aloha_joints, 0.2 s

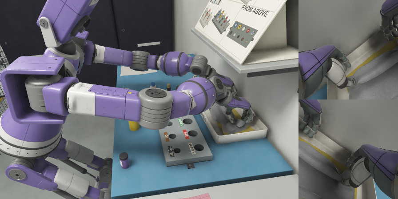R joints 113 20 -96 62 -133 48 -119, 738 -85 36, 16 0 -99, 99 2 16, 32, tips 15 23 125, 21 71 125, 4 70 126, -13 71 122. L joints 98 14 -62 55 34 -54 35, 753 77 38, 16 -1 -99, -98 10 -16, 34, tips 15 -22 124, 21 -71 125, 4 -71 126, -12 -72 122. Torso joints 358. Base. Camera 338 -757 597, 5 85 -52, 99 -11 -8
[1.716, 0.246, -1.079, 0.951, 0.597, -0.940, 0.613, 0.35, 0.015, -0.022, 0.124, 0.021, -0.071, 0.125, 0.004, -0.071, 0.126, -0.012, -0.072, 0.122, 1.966, 0.352, -1.667, 1.085, -2.324, 0.840, -2.085, 0.34, 0.015, 0.023, 0.125, 0.021, 0.071, 0.125, 0.004, 0.070, 0.126, -0.013, 0.071, 0.122, 0.358, 0.000, 0.000, 0.000]

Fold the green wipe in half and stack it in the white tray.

[1.718, 0.260, -1.073, 0.988, 0.589, -0.955, 0.627, 0.35, 0.015, -0.022, 0.124, 0.021, -0.072, 0.125, 0.004, -0.071, 0.126, -0.012, -0.072, 0.122, 1.979, 0.364, -1.667, 1.116, -2.339, 0.855, -2.069, 0.35, 0.015, 0.023, 0.125, 0.021, 0.071, 0.125, 0.004, 0.071, 0.126, -0.013, 0.071, 0.122, 0.358, 0.000, 0.000, 0.000]
